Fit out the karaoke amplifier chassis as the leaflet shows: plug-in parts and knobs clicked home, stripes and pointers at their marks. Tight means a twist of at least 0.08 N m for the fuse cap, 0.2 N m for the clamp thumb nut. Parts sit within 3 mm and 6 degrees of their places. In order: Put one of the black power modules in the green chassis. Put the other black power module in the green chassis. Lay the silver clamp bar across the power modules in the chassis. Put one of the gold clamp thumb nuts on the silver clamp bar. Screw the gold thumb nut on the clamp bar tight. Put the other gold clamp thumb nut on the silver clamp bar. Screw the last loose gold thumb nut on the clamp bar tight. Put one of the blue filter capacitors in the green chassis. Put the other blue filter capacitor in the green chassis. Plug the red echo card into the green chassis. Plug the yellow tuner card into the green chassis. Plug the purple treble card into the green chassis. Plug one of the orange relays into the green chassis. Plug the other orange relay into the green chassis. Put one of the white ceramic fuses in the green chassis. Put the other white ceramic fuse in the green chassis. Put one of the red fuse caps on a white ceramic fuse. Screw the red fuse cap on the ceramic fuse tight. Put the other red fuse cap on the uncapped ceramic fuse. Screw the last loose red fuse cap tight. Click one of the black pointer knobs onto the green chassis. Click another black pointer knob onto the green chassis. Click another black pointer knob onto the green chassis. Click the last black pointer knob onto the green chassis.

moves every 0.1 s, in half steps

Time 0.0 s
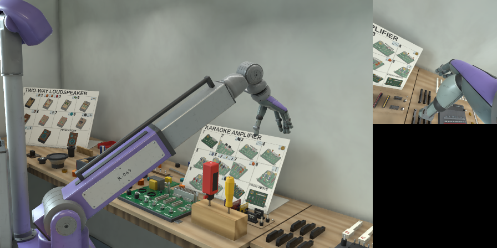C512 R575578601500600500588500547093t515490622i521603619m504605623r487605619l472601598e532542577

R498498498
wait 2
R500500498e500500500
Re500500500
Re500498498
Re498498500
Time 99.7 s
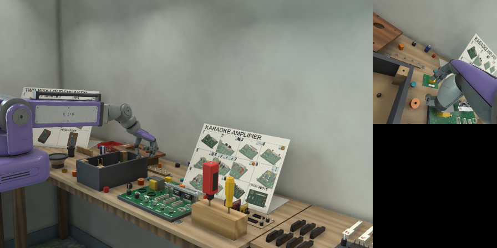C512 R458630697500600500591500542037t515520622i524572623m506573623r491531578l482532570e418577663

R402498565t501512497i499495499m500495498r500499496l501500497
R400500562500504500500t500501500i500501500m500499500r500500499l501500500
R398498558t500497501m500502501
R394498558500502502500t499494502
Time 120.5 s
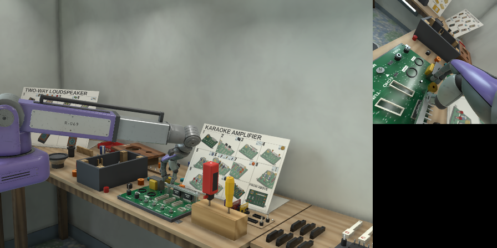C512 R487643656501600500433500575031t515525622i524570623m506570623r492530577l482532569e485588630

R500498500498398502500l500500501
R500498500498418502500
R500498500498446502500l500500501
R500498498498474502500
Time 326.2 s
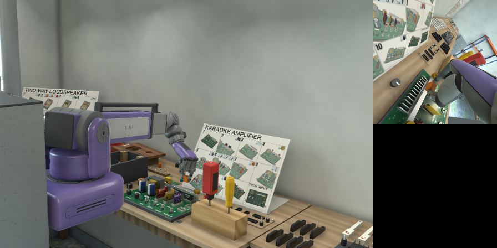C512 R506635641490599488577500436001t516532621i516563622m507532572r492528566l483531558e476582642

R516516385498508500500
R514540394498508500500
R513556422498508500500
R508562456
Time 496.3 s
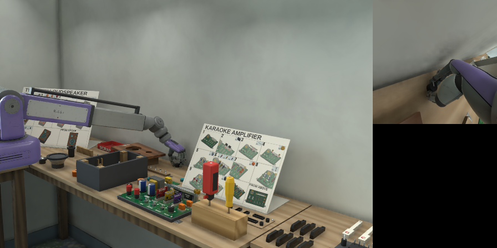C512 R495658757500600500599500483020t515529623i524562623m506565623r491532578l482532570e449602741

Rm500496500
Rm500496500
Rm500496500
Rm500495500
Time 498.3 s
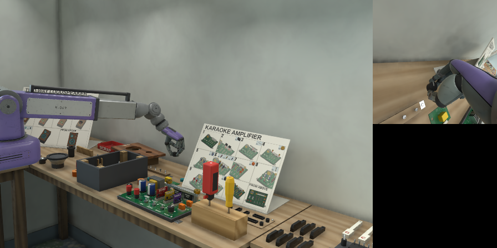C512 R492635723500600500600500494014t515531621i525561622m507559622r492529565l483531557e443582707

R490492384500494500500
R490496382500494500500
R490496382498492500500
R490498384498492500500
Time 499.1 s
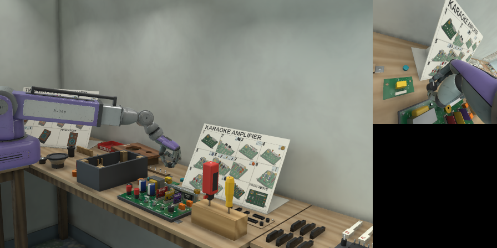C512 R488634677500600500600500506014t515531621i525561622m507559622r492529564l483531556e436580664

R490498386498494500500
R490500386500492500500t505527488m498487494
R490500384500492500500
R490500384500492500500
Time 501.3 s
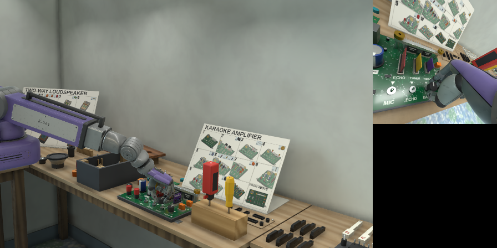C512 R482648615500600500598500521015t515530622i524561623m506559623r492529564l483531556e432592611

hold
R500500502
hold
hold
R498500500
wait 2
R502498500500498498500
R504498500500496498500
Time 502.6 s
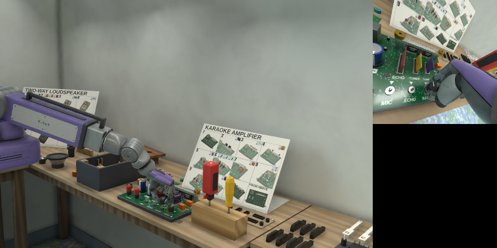C512 R483649615501600500597499524015t515530622i524561623m506559623r492529564l483531556e433592611

R500508500
R498510500
R498510500
R500508500
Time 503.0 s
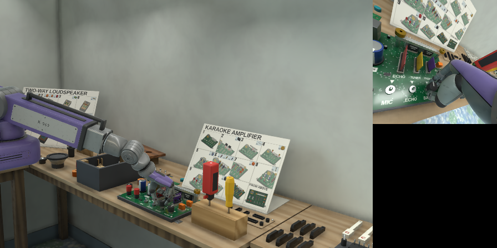C512 R483651615501600500597499524015t515530622i524561623m506559623r492529564l483531556e433594610

R500506500t503523491i498488497m499491496
Rt503521492i498489497m499492497
Rt503520492
hold
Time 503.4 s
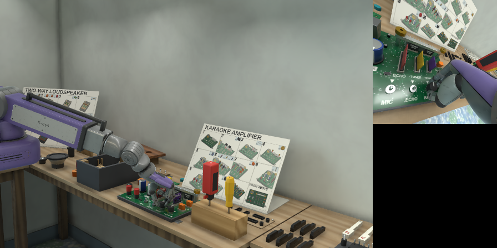C512 R483652615501600500597499524015t515530622i524561623m506559623r492529564l483531556e433595610

hold
R498504500
R498510500
R498514500
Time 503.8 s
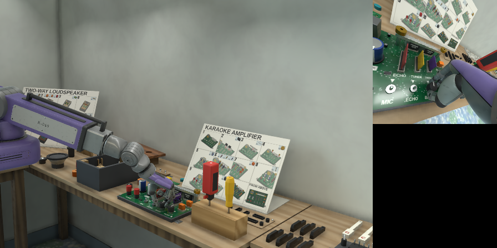C512 R483652615501600500597499524014t515530622i524561623m506559623r492529564l483531556e433595610

R500514500t503523491i498488497m500491496
R500518500t504525489i498486496m500490495
R500520502t504528488i497485495m500489494
R498518502t503527489m499488494
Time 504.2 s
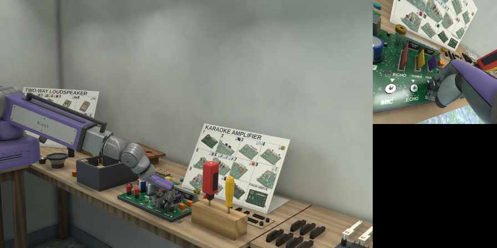C512 R483653615501600500597499524014t515531621i524561623m506558622r492529564l483531556e433596610

hold
hold
hold
R500508500t503520492i499489497m500491496
R500500500t501507498i500496499m500497499r500500499
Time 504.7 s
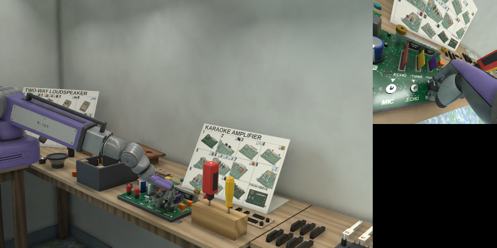C512 R483653615501600500597499524014t514531621i524561623m505559622r492529564l483531556e433596611

R500498500t500499500i500501500m500501500r500500501
R500496500r499500500
R500494500i499501500m500501500r500500499
R498488500t500500499r500500499
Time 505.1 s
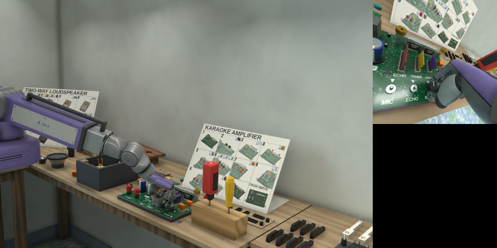C512 R483652615501600500597499524019t514529621i523563623m505561622r492528564l483531557e433595610

R498462500t500498500i500503500m500503500
R500430500t500494500i500507500m500509500r500500503l500499504
R502398500500504500500t501493501i500509500m501512500r500499505l500500504
R506378502500510500500t501496500i500506500m501508500r499502509l500501507
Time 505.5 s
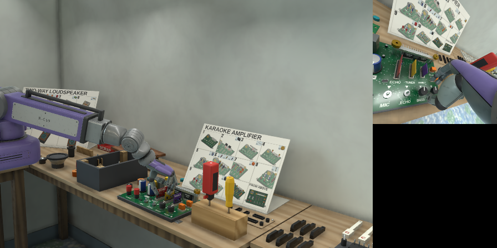C512 R484637615501600500598499522033t514523622i523571623m505571623r492528568l483531560e433585611

R518370511502524500500t501499500r499502507l500500505
R531374521504538500500r499501504l500501508
R553394542504546500500r500502505
R560420564504548500500r500501503l500501506
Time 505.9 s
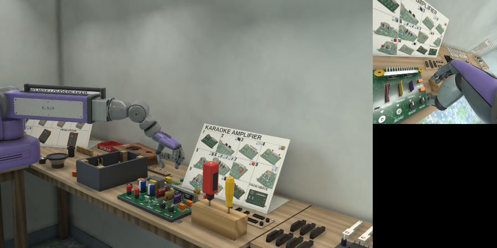C512 R491614621501600502600499496035t515523621i523572623m506572622r491531577l482532568e436566618

R533444595504548500500r500501502l500501502
R490460618504546498500l500501502
R457474627504540498500
R445482626504534498500
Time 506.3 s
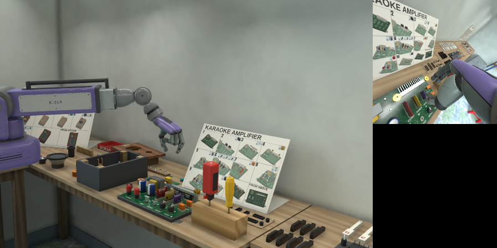C512 R489606644502600504594499467035t515523621i523572623m506572622r491531578l482532570e437559642

R440490622504532500500
R436494620502530500500l500500501
R434496620502528500500
R430498618504526500500
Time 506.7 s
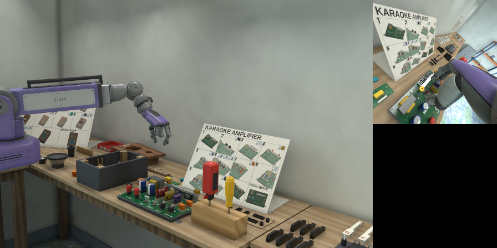C512 R476605668504600504585499448035t515523621i523572623m506572622r491531578l482532570e426558665

R428500615504526500500
R424500615504526500500
R424502615502526500500
R422502611504526500500
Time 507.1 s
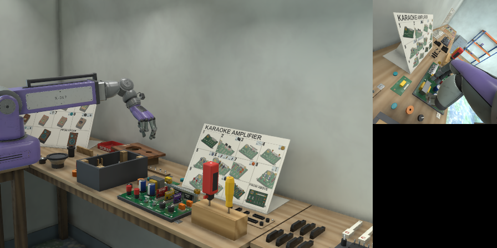C512 R461605691507600505574498433035t515523621i523572623m506572622r491531578l482532570e415558687

R420504609504526502500
R414506607504528502500
R410510603502530502500
R404512599504534500500
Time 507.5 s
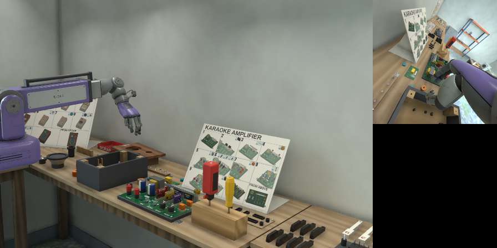C512 R444606713510599505559498419035t515523621i523572623m506572622r491531578l482532570e405558709

R399518588504538500500
R391526580504542500500
R389540570504548500500
R394554560502554500500
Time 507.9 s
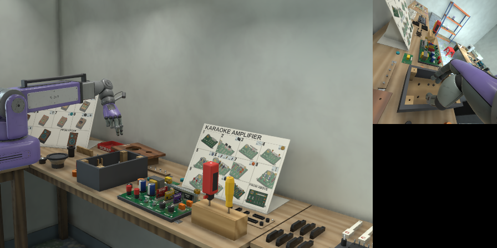C512 R423612728514599504531499405035t515523621i523572623m506572622r491531578l482532570e392563728

R414578559502558500500
R440598562502556500500
R468612559502552500500
R486616550502546500500
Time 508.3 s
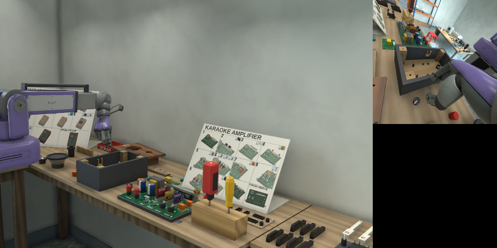C512 R412632740518598498494499400035t515523621i523572623m506572622r491531578l482532570e389578745

R499604530502532502500
R502580512502520502500
R500546502
R500520498
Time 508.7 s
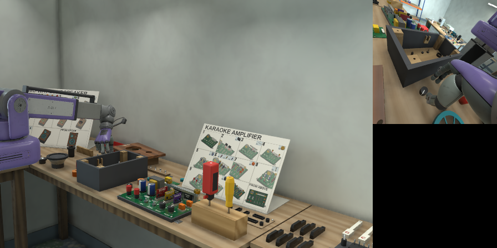C512 R412646743518598496482499402035t515523621i523572623m506572622r491531578l482532570e393592751

hold
hold
R500500498
hold
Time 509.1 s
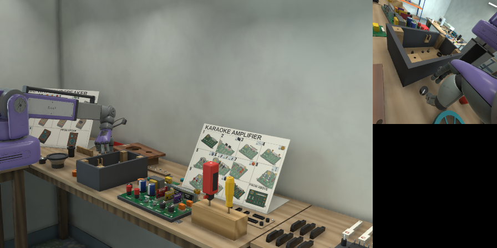C512 R412647743517598496482500402035t515523621i523572623m506572622r491531578l482532570e394593751

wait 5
R502498496
hold
hold
hold
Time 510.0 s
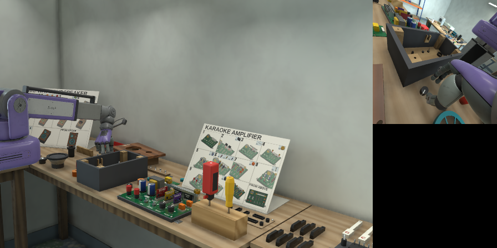C512 R412647743517598496482500402035t515523621i523572623m506572622r491531578l482532570e394593751

R506512494500502500500
R512528492500504500500
R514534493500504500500
R508530496
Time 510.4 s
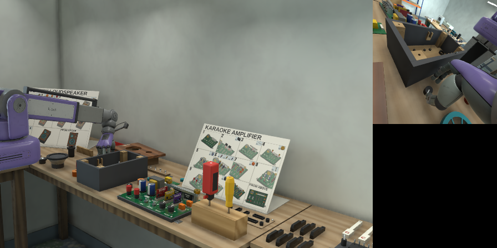C512 R414652742517598496480499402035t515523621i523572623m506572622r491531578l482532570e396597750

R502526498502502500500
R500526498
R500522496
R500516498
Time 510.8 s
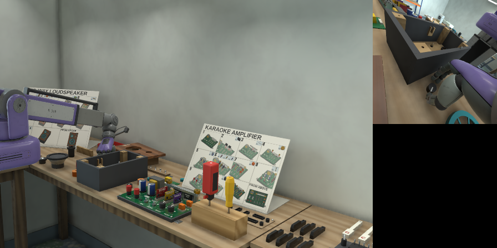C512 R414657742517598496479500402035t515523621i523572623m506572622r491531578l482532570e396601750

hold
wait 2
Ri501499500m500499500
Rt500504500i501496500m500496500
hold
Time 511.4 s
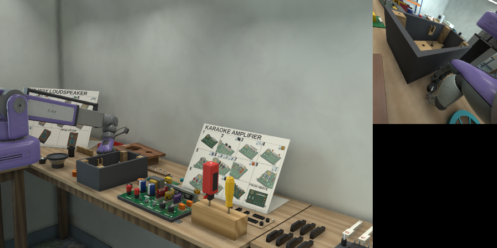C512 R414658742517598496479500402033t515524621i524571623m506571622r491531578l482532570e396602750

Ri500496500m500496500
Rt500503500i500496500m500496500
Ri500496500m500496500
Rt500503500i500496500m500496500
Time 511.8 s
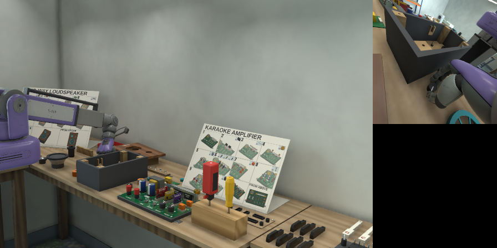C512 R414658742517598496479500402024t515527621i524566623m506566623r491531578l482532570e396602750

Rt500503501i500496500m500496501
Rt500503500i500496499m500496500
Rt500499500i500495499m500495500
Rt500506498i499498500m500497499
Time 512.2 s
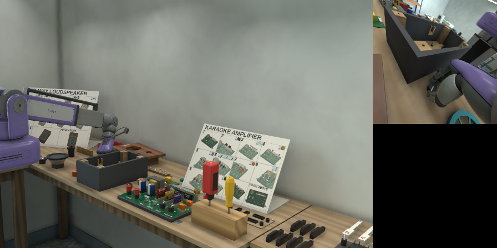C512 R414658742517598496479500402019t515528622i524562623m506562623r491531578l482532570e396602750

Rt502518494i498494499m500493497r500499496l501500497
Rt503529488i498489497m500489494l501499496
Rt503528488i498486496m499487493r500499496l502499496
Rt503527488i497484495m499486493r500499496l502499496
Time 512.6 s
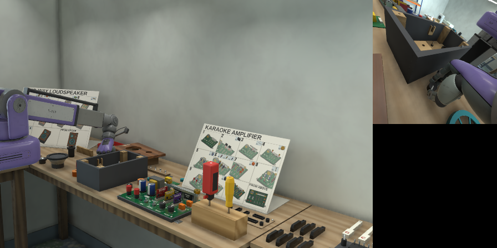C512 R414658742517598496479500402015t516532621i524562623m506561623r492530575l483531566e396602750

R502496498r500499496l502500496
R502490498r500499496l501499496
R500472498m500487494r500499496l501499496
R500450498r500499496l500500497
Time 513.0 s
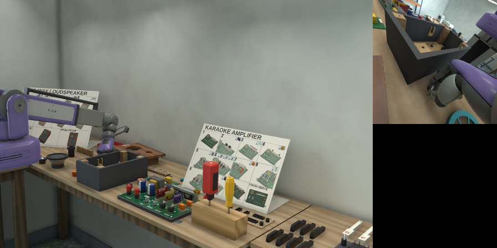C512 R414657742517598496479500402015t516532621i523562623m506561622r492529571l484531562e397600750

R500422496500498500500
R500404490500496500500t502527488r500499496l500500498
R503398470500488500500
R508406444500482502500r500500496l500500498
